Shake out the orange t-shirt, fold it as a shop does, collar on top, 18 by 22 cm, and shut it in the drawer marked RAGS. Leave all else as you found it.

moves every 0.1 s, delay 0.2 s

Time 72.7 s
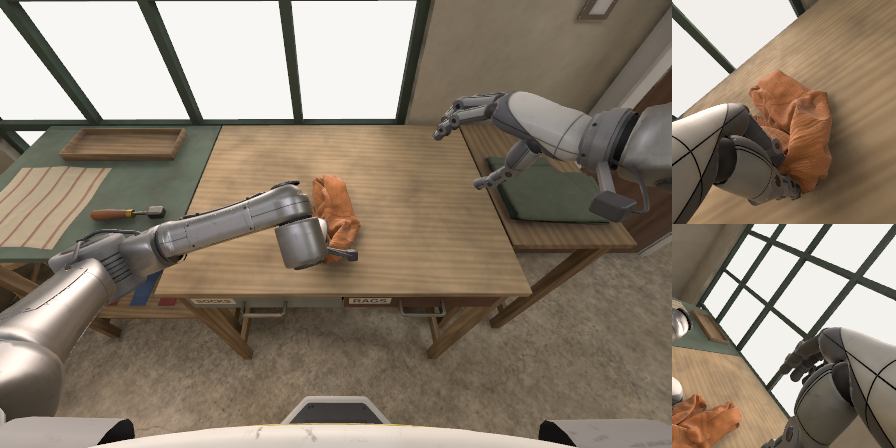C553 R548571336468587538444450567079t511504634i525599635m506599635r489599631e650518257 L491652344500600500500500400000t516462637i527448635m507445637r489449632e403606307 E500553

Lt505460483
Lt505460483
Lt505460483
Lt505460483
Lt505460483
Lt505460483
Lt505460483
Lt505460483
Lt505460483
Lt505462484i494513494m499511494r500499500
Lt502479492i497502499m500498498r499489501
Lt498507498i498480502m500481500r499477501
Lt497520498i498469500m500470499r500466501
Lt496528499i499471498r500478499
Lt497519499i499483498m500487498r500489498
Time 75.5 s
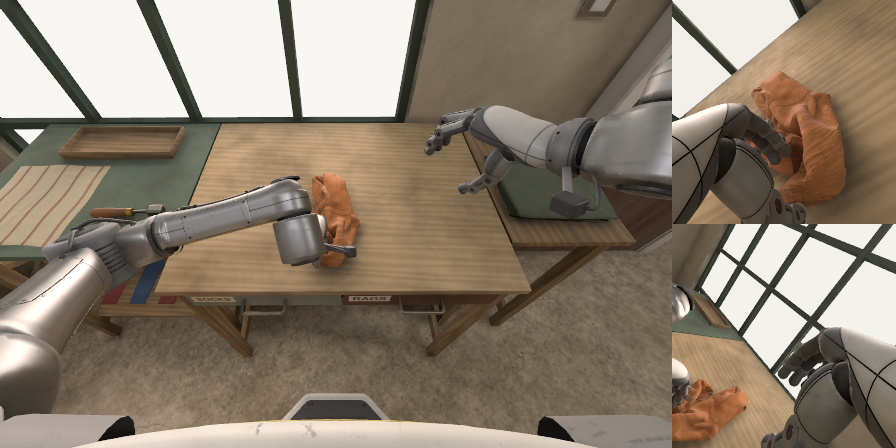C553 R546583340476592530449461577063t512512634i524590635m506590635r489591631e646521274 L490650344500600500500500400055t513485634i525413636m507414635r488413632e402601310 E500553

R490535509490509494500t500501500i500499500r500499500 L496490498
R490535510490509494500t500501500i500499500 L496491498
R489535511490510494500t500510499i500494499m500496499 L496491499
R489535510490510494500t500501500i500499500m500499500 L496491499
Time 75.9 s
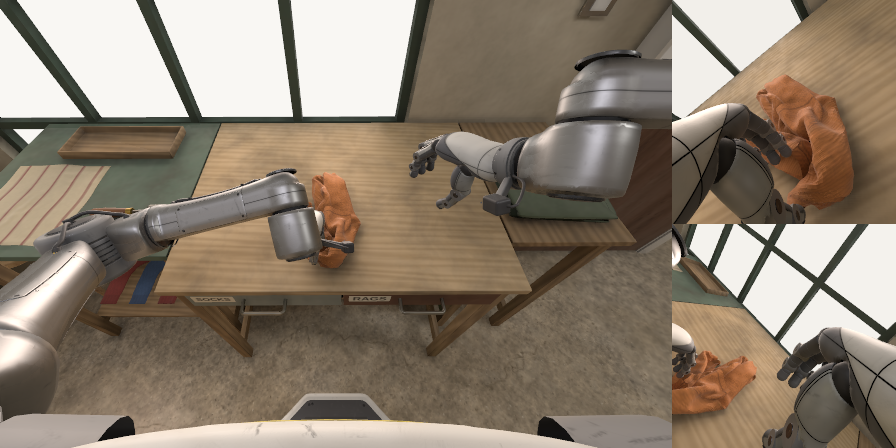C553 R543596343485597520457475587056t513515634i525587635m506588635r489587631e641527288 L489646343500600500500500400055t513485634i525413636m507414635r488413632e401599310 E500553

R490534509490509494500m500499500r500499500e473516537 L495490499
R492528508491508494500 L491488499
R493521506493507495500 L486485501501502500500
R496513503 L479482502501505500500
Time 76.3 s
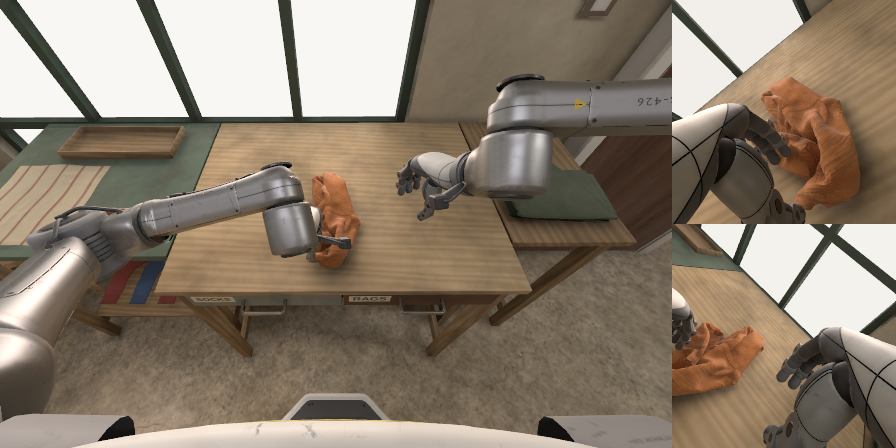C553 R539611347495600507468492594053t513517634i525586635m506586635r489587631e631534304 L487643343500600500500500400055t513485634i525413636m507414635r488413632e399597311 E500553

R498507501 L475480503500507500500
R499502500 L471478503499507500500
R499500499500500500500 L469477504500507500500e466475486
L468477505500507500500e465475483
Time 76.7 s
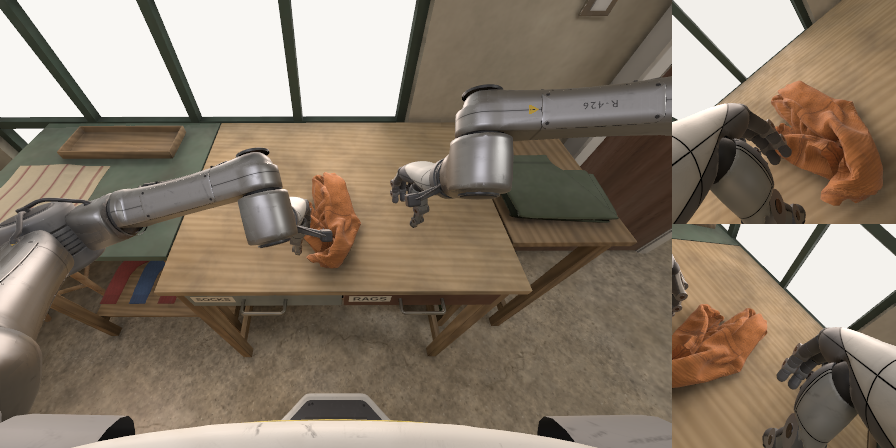C553 R538618349500600500473500596054t513516634i525586635m506586635r489587631e626538310 L480636344500600501494501400055t513485634i525413636m507414635r488413632e391590309 E500553

L468477505500507500500e468474482
L468477505500508500500e468472480
L469478504500507500500
L475481503500506499500
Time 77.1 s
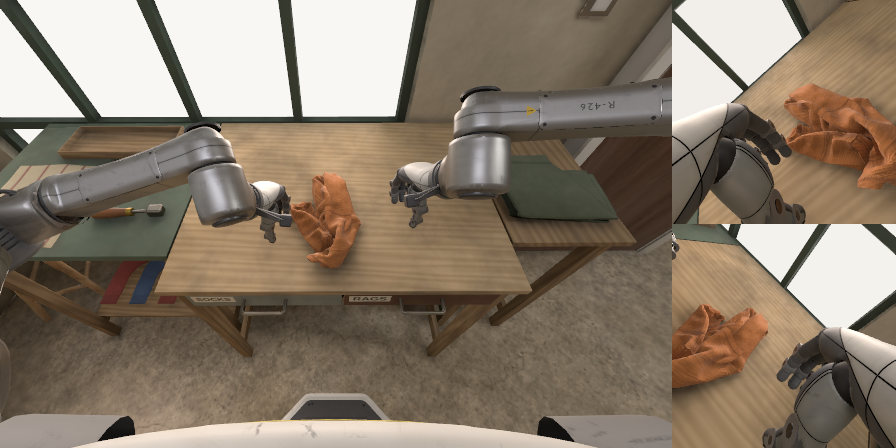C553 R538618349500600500473500596054t513516634i525586635m506586635r489587631e626538310 L465625347500600501483501402055t513485634i525413636m507414635r488413632e373577300 E500553

L482486502500504499500
L490493501
hold
L501499500
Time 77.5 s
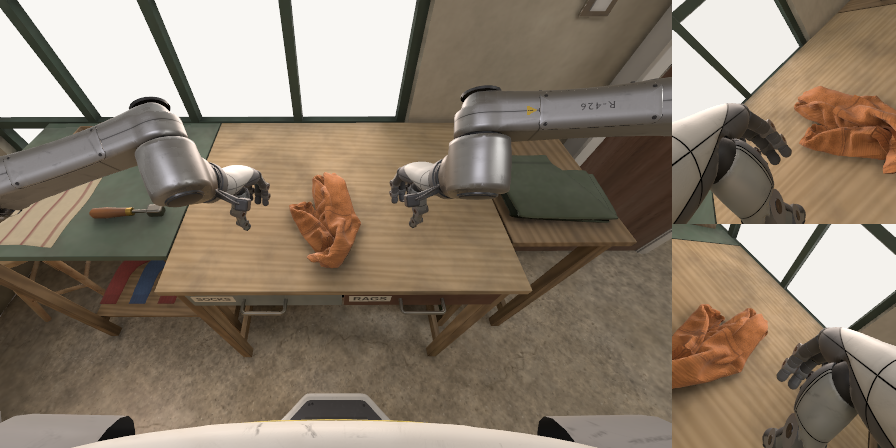C553 R538618349500600500473500596054t513516634i525586635m506586635r489587631e626538310 L456619348501600501475501403055t513485634i525413636m507414635r488413632e367570295 E500553

hold
hold
hold
R501499499
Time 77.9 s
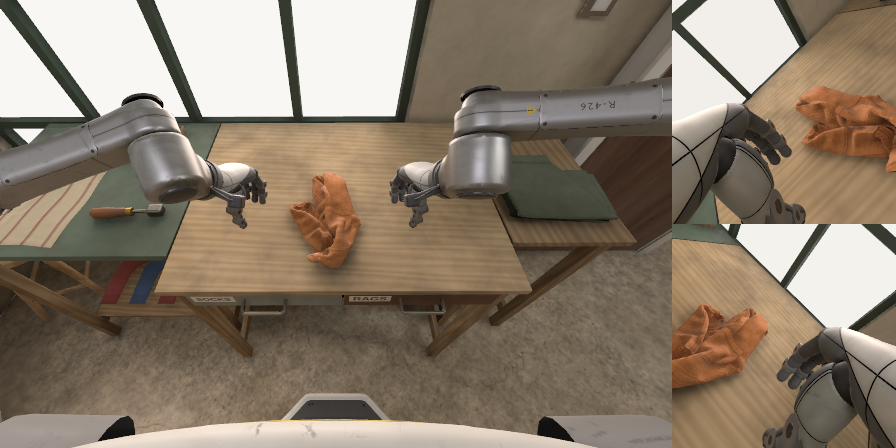C553 R538618349500600500473500596054t513516634i525586635m506586635r489587631e626538310 L456618349501600501475501403055t513485634i525413636m507414635r488413632e366569294 E500553

hold
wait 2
Re497494502
Re491481505
Re486471507
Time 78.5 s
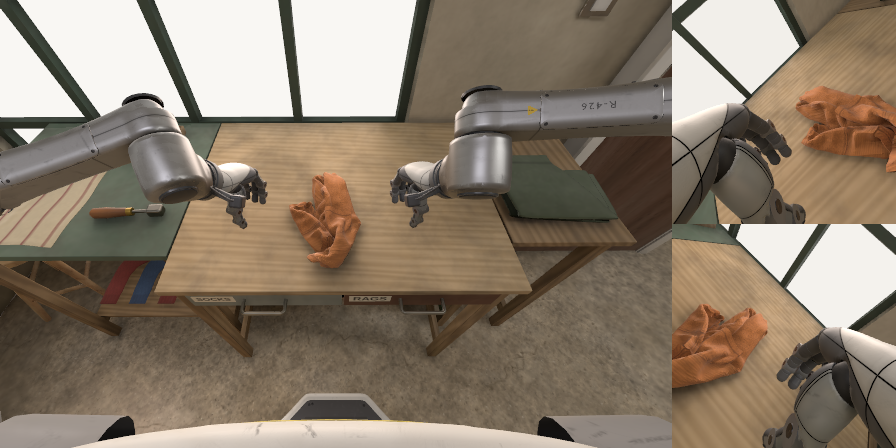C553 R538618349500600500473500596054t513516634i525586635m506586635r489587631e626538310 L456618349501600501475501403055t513485634i525413636m507414635r488413632e366569294 E500553

Re484467507 L499499499500501500500
Re482467507
Re479467507 L500499499
Re477468507
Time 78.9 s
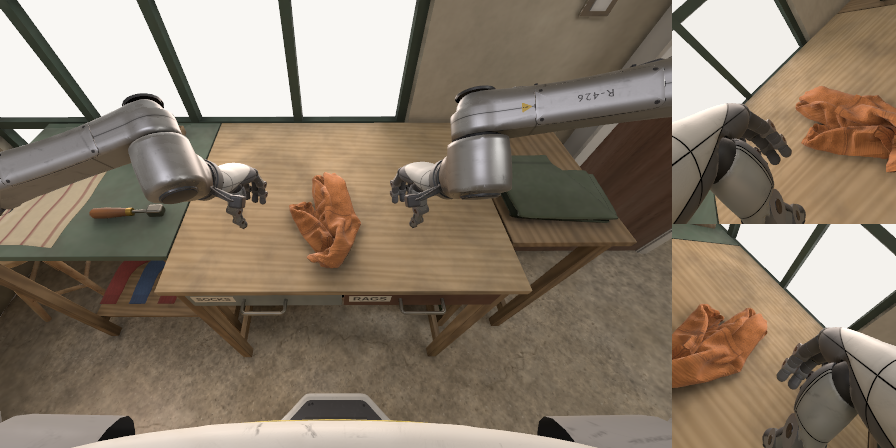C553 R538618349500600500473500596054t513516634i525586635m506586635r489586631e622528312 L456618349501600501474501403055t513485634i525413636m507414635r488413632e366569294 E500553

R499500499500498500500t501503500i500497500m500497500r500497500e480476506
R495501500500494500500t501507500i500493500m500494500r500493500
R490504502500490500500t502510500i500490500m500491500r500490500
R486506504500485500500t502510500i500489500m500490500r500489500
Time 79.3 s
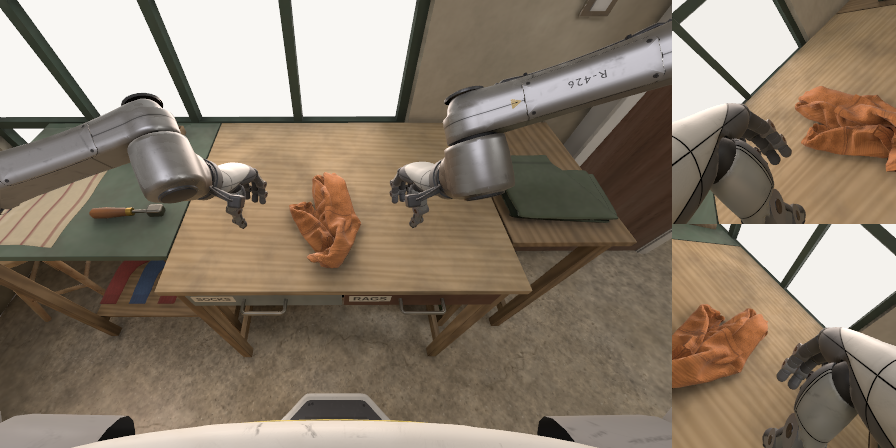C553 R538618349500600500472500596053t513516634i525586635m506585635r489586631e614515314 L456618349501600501474501403055t513485634i525413636m507414635r488413632e366569294 E500553

R484507505500482500500t500502500i500498500m501500500r500495500
R483507505501481500500t501511498i499494499m500497500r500497500
R482507504501481500500t500499500i500497500
R482507504500480500500t500502501m500495500
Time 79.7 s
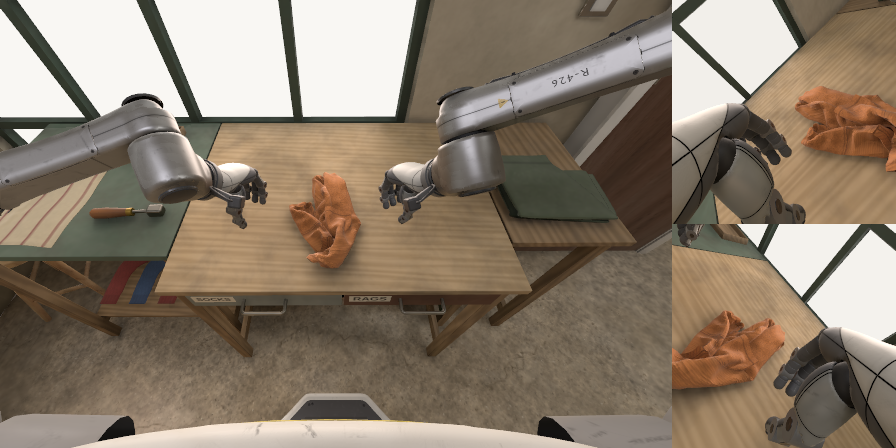C553 R532621351500600500454500589033t515526634i525574635m506576635r489574631e610515316 L455619349501600501474501403055t513485634i525413636m507414635r488413632e366569294 E500553

R482507504499480500500t500503500i500498500m500499500r500499500
R482507505500481500500t501516496i499491498m500496499e463485513
R482507505500481501500t500501500i500499500m500500501
R482507504500481501500t499494502i501504501m500500501
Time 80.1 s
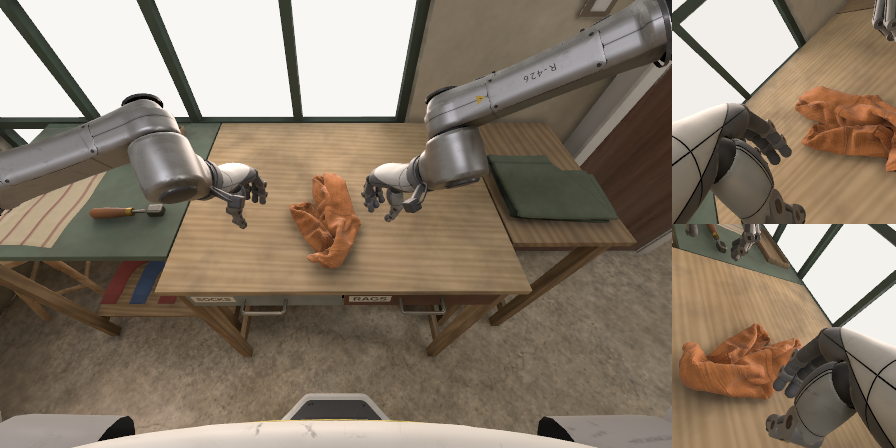C553 R525624353501600500431500572026t515530634i525571635m506573635r489573631e602512321 L455619349501600501474501403055t513485634i525413636m507414635r488413632e366569294 E500553

R483507505500481500500
R483507505500481500500i500502500
R483507505500481500500t500499500
R483507504500481500500
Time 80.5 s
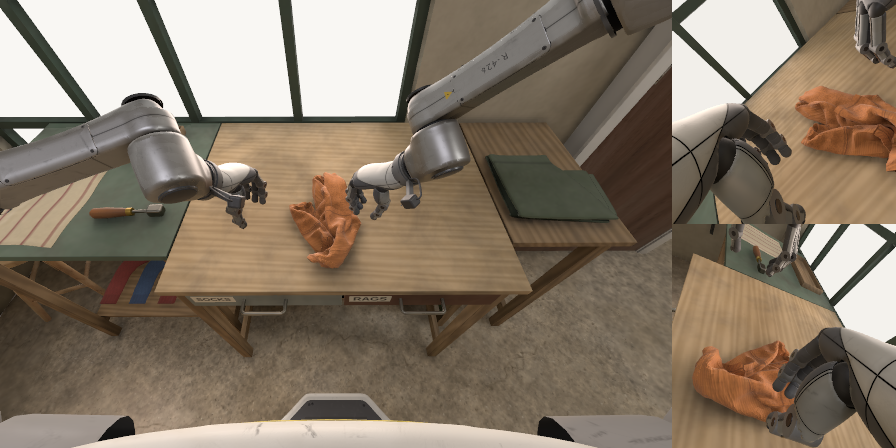C553 R517628355500600500414500551025t515530634i525571636m506572636r489572631e582505325 L456618349501600501474501403055t513485634i525413636m507414635r488413632e366569294 E500553

R483508504501481500500
R483508504501481500500
R485512503500483500500
R487519502500486500500
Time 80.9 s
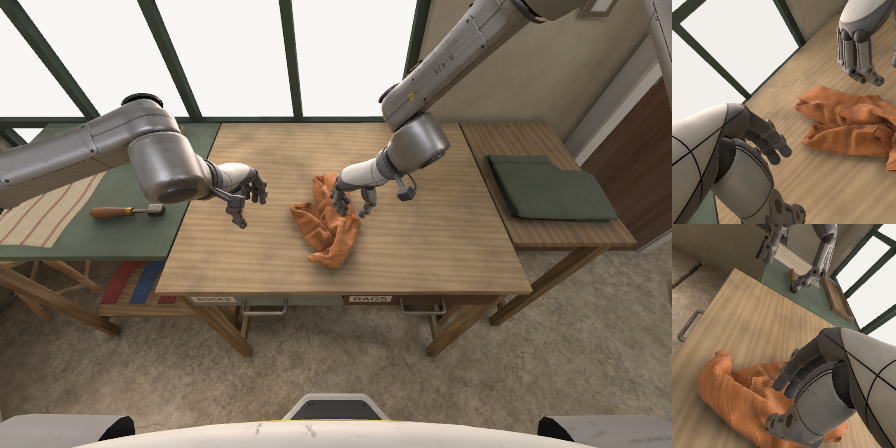C553 R510631358500600500403500525026t515530635i525571635m506572636r489572631e562504328 L456618348501600501474501403055t513485634i525413636m507414635r488413632e366569294 E500553

R490528501500490500500
R494536501
R497537500
R500531499
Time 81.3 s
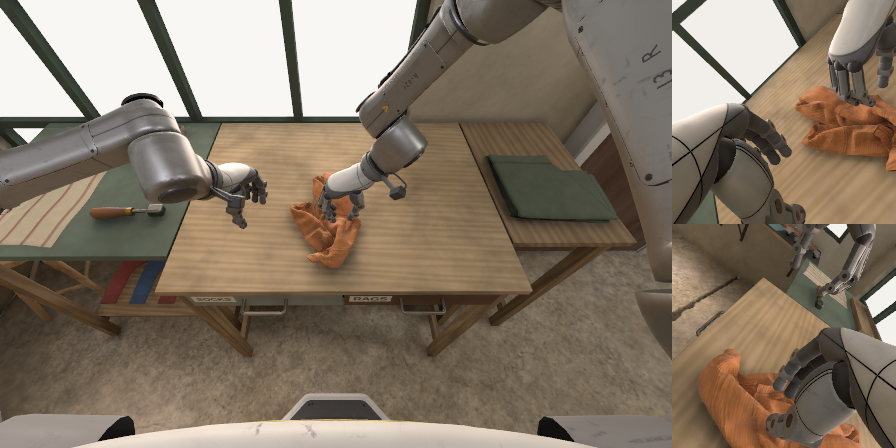C553 R504639359500600500400500504026t515530635i525571635m506572636r489572631e552512331 L456618348501600501474501403055t513485634i525413636m507414635r488413632e366569294 E500553

R501520499 L501499498
hold
R500500499
hold
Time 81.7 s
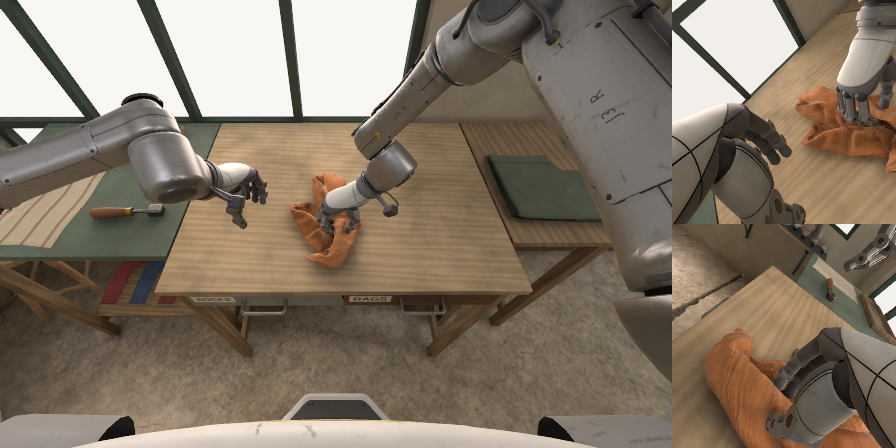C553 R503652359500600500400500503026t515530635i525571635m506572636r489572631e551524334 L456618348501600501474501403055t513485634i525413636m507414635r488413632e366569294 E500553

hold
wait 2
R502500499
hold
R502499499
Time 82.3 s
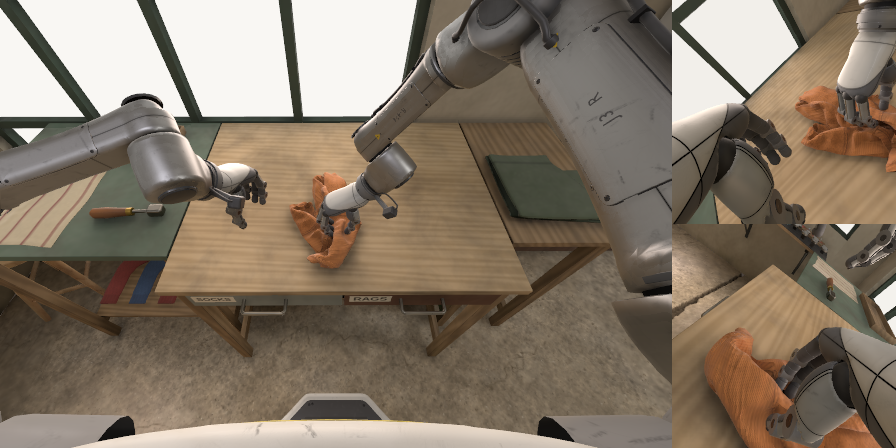C553 R503652360500600500400500504026t515530635i525571635m506572636r489572631e552524334 L456619348501600501474501403055t513485634i525413636m507414635r488413632e366569294 E500553

hold
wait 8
R501500499
R501503499
R500505498
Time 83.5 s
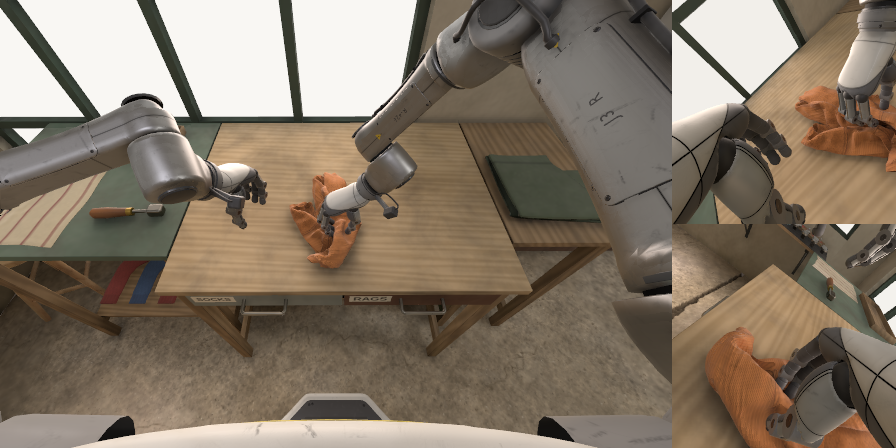C553 R503652360500600500400500504026t515530635i525571635m506572636r489572631e552524334 L456619348501600501474501403055t513485634i525413636m507414635r488413632e366569294 E500553

R500504498
hold
hold
hold
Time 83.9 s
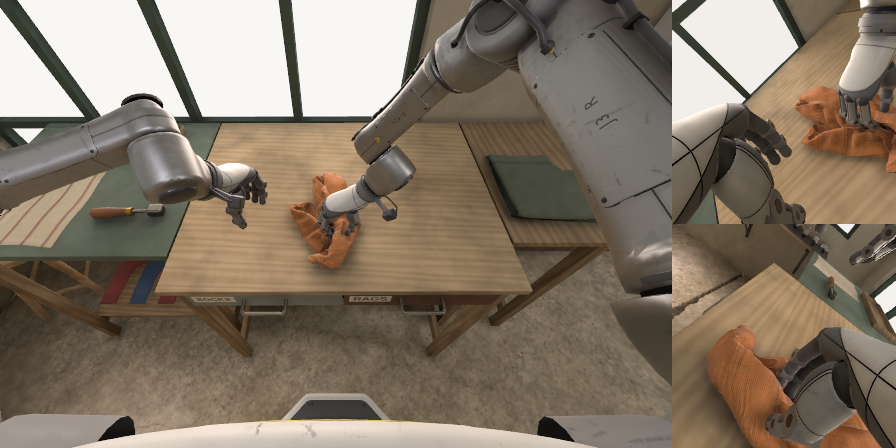C553 R503654359500600500400500504026t515530635i525571635m506572636r489572631e552526335 L456619348501600501474501403055t513485634i525413636m507414635r488413632e366569294 E500553

Rt501503500i500499500m500497500r500498500
Rt501506500i500496500m500494500r500495500
Ri500496500m500494500r500495500
Rt501505500i500496500m500494499r500495500
Rt501505500i500496500m500494499r500495500
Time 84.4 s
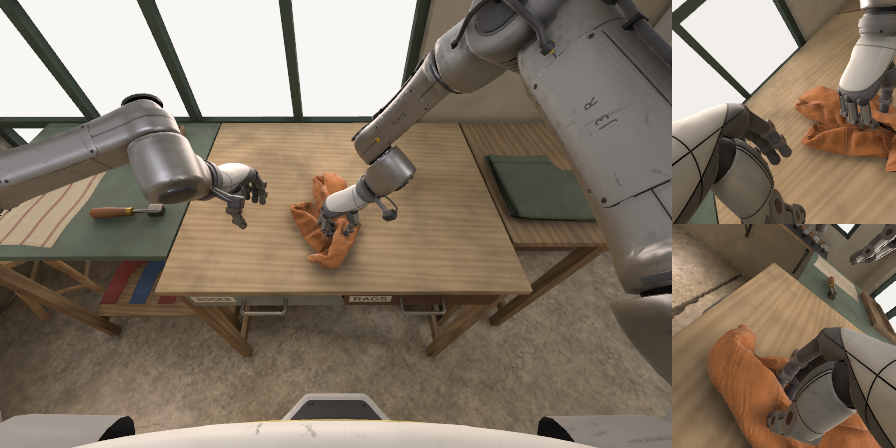C553 R503654359500600500400500504019t516534635i525569635m506568636r489569631e552526335 L456619348501600501474501403055t513485634i525413636m507414635r488413632e366569294 E500553

Rt501505500i500496500m500495500r500495500
Rt501505500i500495500m500495500r500495500
Rt501505500i500495500m500495500r500495500
Rt501505500i500495500m500495500r500495500
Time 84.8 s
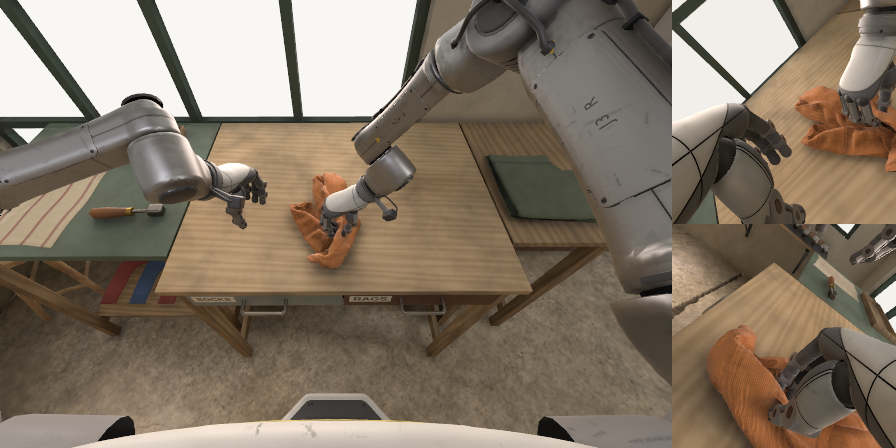C553 R503654359500600500400500504005t517540635i525563635m506560635r489562631e552526335 L456619348501600501474501403055t513485634i525413636m507414635r488413632e366569294 E500553

Rt501505500i500495500m500495500r500495500
Rt501507499i500494499m500494499r500495500
Ri500493499m500493499r500494500
Rt501504499i500493499m500496499
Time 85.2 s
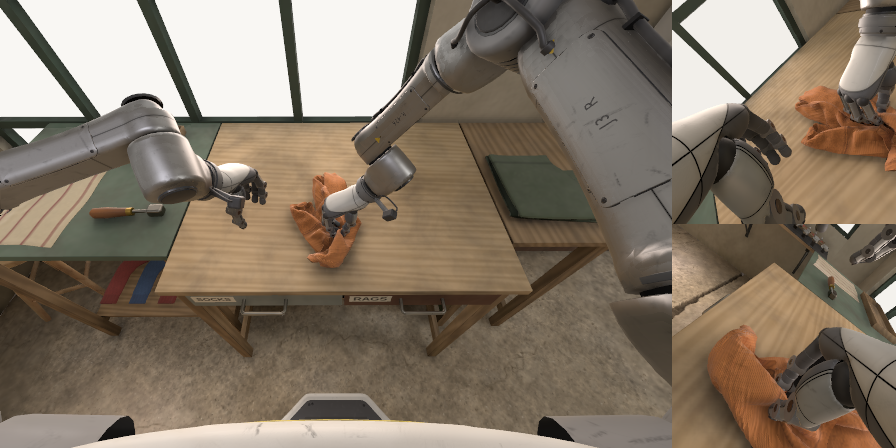C553 R503654359500600500400500504000t517542636i525559636m507557637r489555632e552526335 L456619348501600501474501403055t513485634i525413636m507414635r488413632e366569294 E500553

Ri499493499m500497498
Rt502518494i497492497m499492496
Rt504530488i496487494m499489494
Rt505537483i495483491m499487493
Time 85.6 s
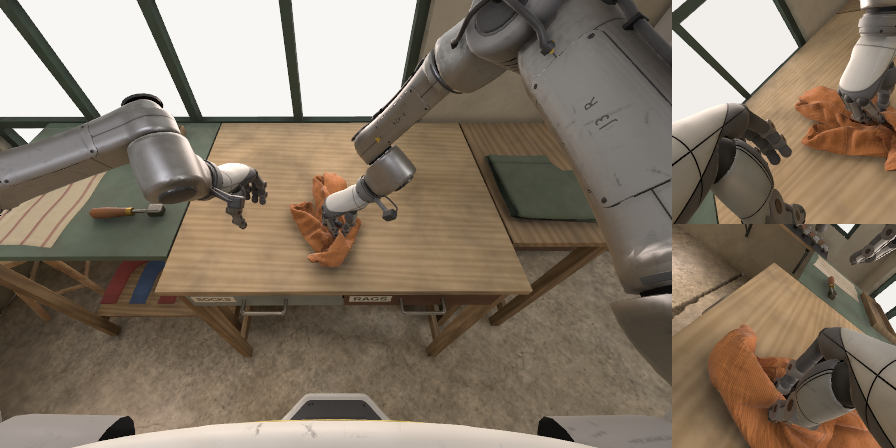C553 R503654359500600500400500504000t517540636i526555636m507556637r489551632e552526335 L456619348501600501474501403055t513485634i525413636m507414635r488413632e366569294 E500553

Rt505537484
Rt505536484i494484492
Rt504535484i492487494
Rt504534484
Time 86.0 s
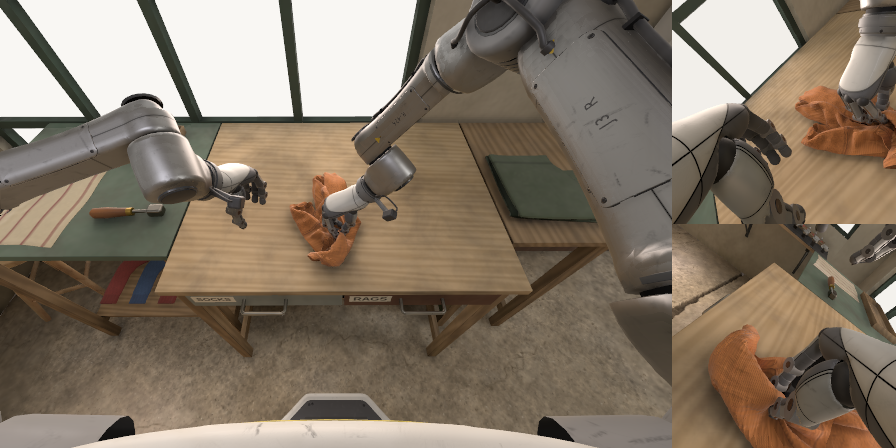C553 R503654359500600500400500504000t517543635i530553635m509557637r489551632e552526335 L456619348501600501474501403055t513485634i525413636m507414635r488413632e366569294 E500553

Rt504534484i493485493
Rt504534484
Rt504534484
Rt504534484i495483492
Rt504534484
Rt504535484
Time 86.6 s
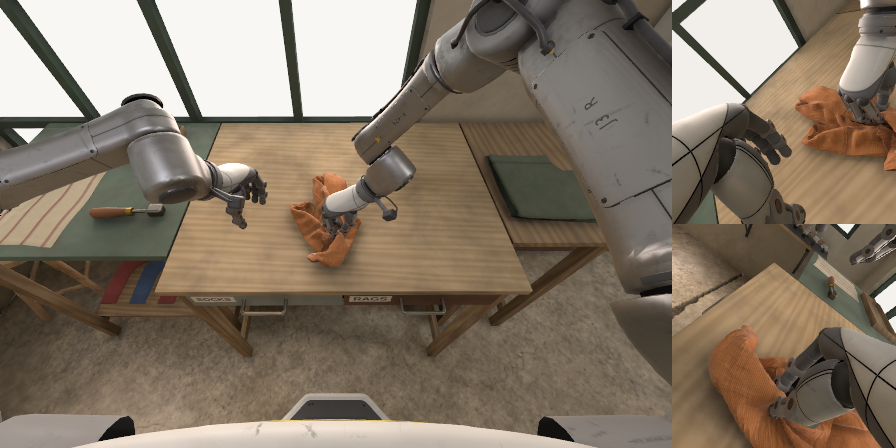C553 R503654359500600500400500504000t517543635i526556636m509557637r489551632e552526335 L456619348501600501474501403055t513485634i525413636m507414635r488413632e366569294 E500553

Rt505536484
Rt505536484
Rt505536484
Rt505536484
Rt505536484
Rt505536484
Rt505536483
Rt505536483
Rt505536484
R501499499t505536484 Lt500499500i500501500r500501500
R503496499500501500500t505536483 L502499500t501496500i500504500m500504500r500504500
R506492498500504500500t505536483 L503500501500502501500t501495500i500506500m500505500r500505500
R511486498500508500500t505536484 L505501502500504501500t501495500i500506500m500505500r500505500
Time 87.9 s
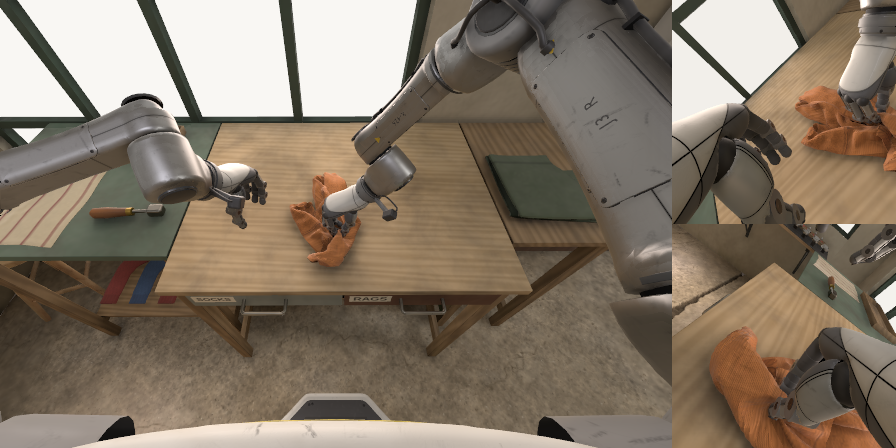C553 R503654359500600500400500504000t517542636i519558636m508556637r489551632e552526335 L456619348501600501474501403054t513484634i525414636m507414635r488414632e366569294 E500553

R516480497500511501500t505536484 L507501503500506501500t501496500i500506499m500505500r500506500
R518480497500512501500t505536483 L508501504500507500500t501496500m500505500
R518483497500513500500t505536483 L509501505500508500500t500501500i500501500m499500500
R518489497500514500500t505536483 L509502505500508500500t500494499i499504500m500501500
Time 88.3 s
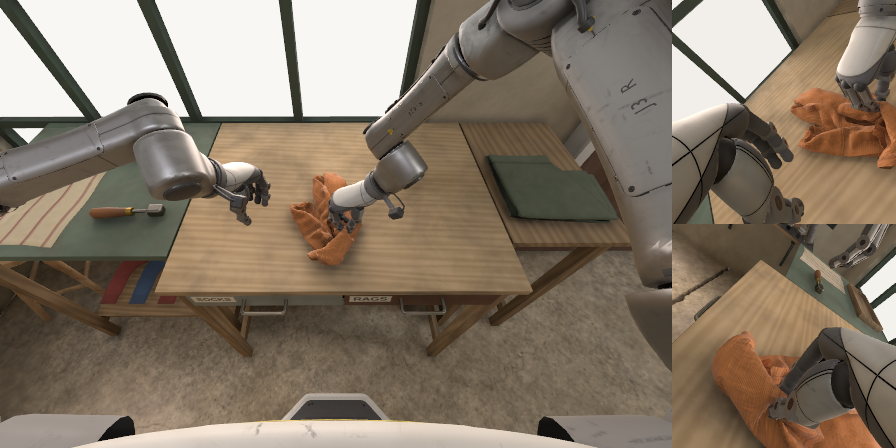C553 R508648359500600500401500516000t517542636i519558636m508556637r489551632e558521334 L458619350500600500468500405040t514478634i525422635m507421635r488421632e367569295 E500553

R518494497500515500500t505536484 L509502505500508500500t500499500i500501500m500501500
R518498497500516501500t505536484 L510503505500508500500t500498500i500501500m500501500
R518500497500516500500t505536483 L511503505500508500500t500492499i500504499m500503499
R518502496500516500500t505536483 L511503505500508500500t500500501i500499500m500501500
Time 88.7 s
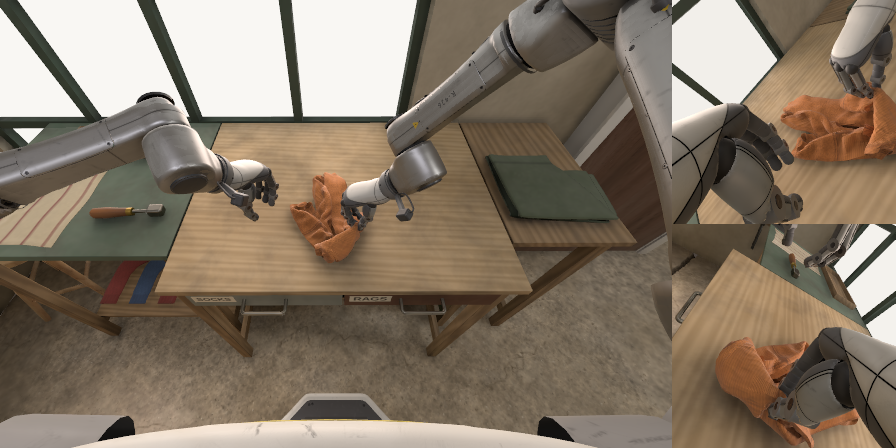C553 R516644358500600500408500538000t517542636i519558636m508556637r489551632e576518332 L461621353499600500456500410036t514475634i525424635m506423635r488423632e369570298 E500553

R517502496500515501500t505536483 L510503505500508500500t500502500
R518502496500515501500t505536483 L510503505500508500500
R518502496500516500500t505536483 L510503505500508500500t500502500
R518502496500516500500t505536483 L509503505501508499500
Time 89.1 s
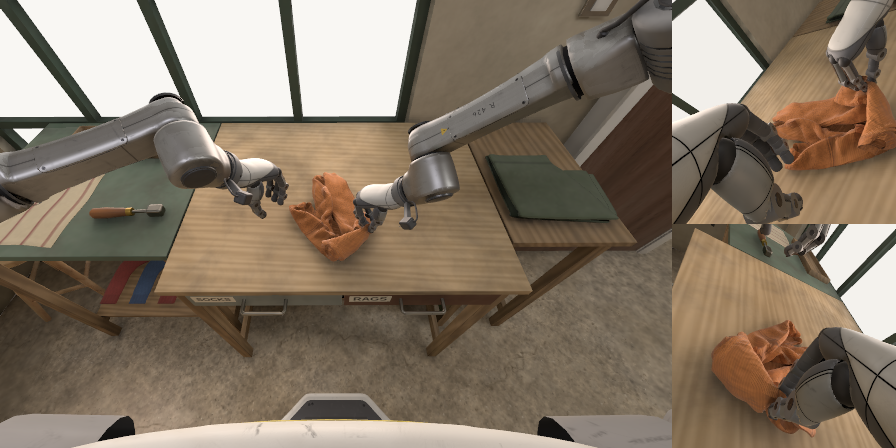C553 R523645357500600500418500558000t517542636i519558636m508556637r489551632e597528328 L465622355499600500446499416035t514475634i525424635m506424635r488423632e371571300 E500553

R517502497500516500500t505536483 L509503505501508499500
R517501497500516500500t505536483 L509503505500508500500
R517501496500516500500t505536483 L510503506500508500500
R517502496501516500500t505536483 L510503505500508500500
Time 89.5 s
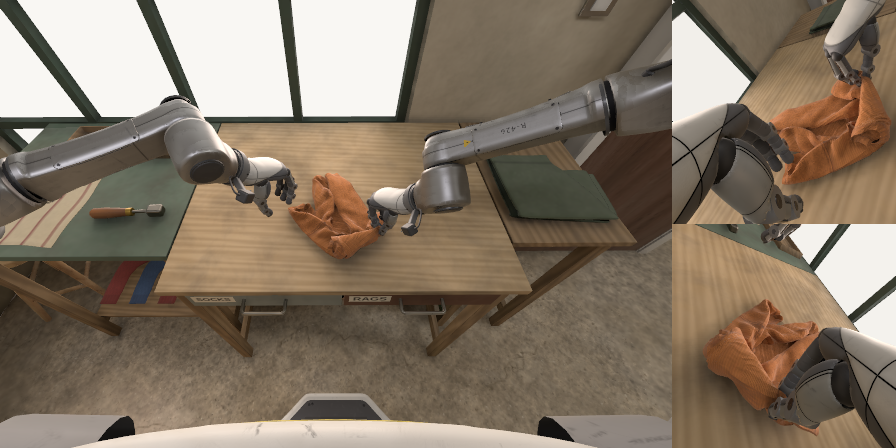C553 R529646356500600500432500573000t517542636i519558636m508556637r489551632e608537323 L468624358500600500437500422036t514476634i525424635m506424635r488423632e373572301 E500553

R517502497501516500500t505536483 L510503505500508500500
R515501497500514500500t505536483 L508502504500507500500
R511501497500510500500t505536483 L506502503500505500500
R507500498500506500500t505536483 L504501501500503500500
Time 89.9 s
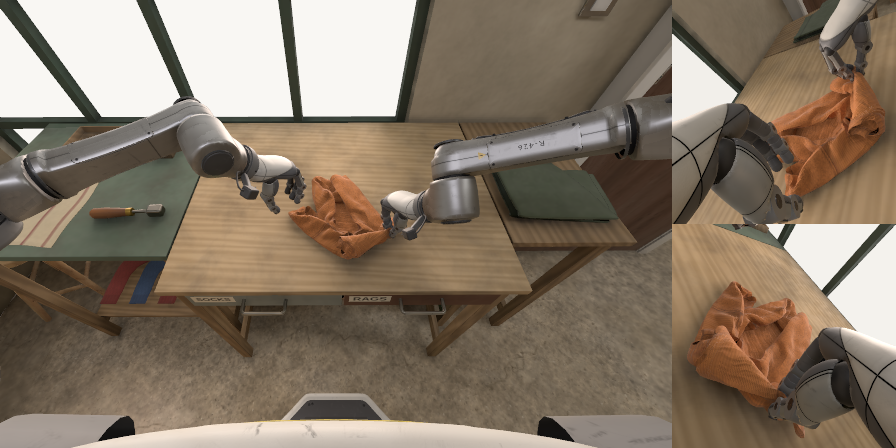C553 R536647355500600500450500587000t517542636i519558636m508556637r489551632e617544318 L472625360499600500429499430036t514476634i525424635m506424635r488423632e376574305 E500553

R503500498500503500500t505536483
Rt505536483
Rt505536483
Rt505536483
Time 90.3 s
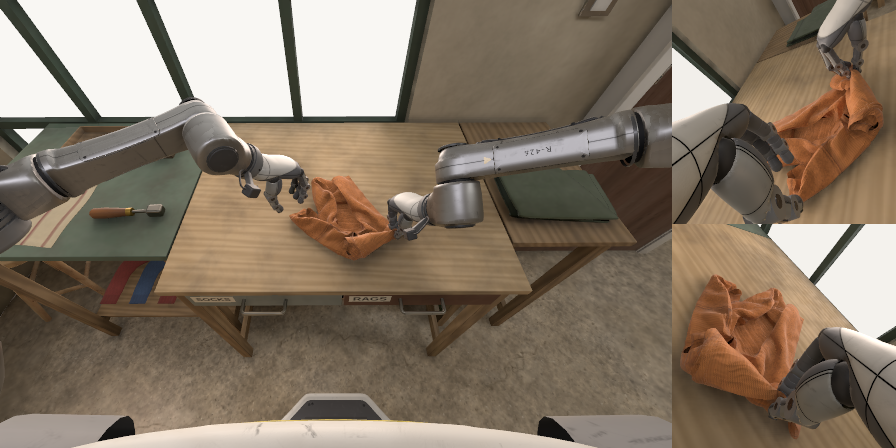C553 R538647355499600500457500590000t517542636i519558636m508556637r489551632e619546316 L474626361499600500426499433036t514476634i525424635m506424635r488423632e378574306 E500553

Rt505536483
Rt505536483
R499499499t505536483
Rt505536483
Rt505536483
Rt505536483
Rt505536483
Rt505536483 Lr500501500
Rt505536483 L503501500500499500500t501496500i500503500m500503500r500504500
Rt505536483 L507506501500497500500t501495500i500504500m500505500r500505500
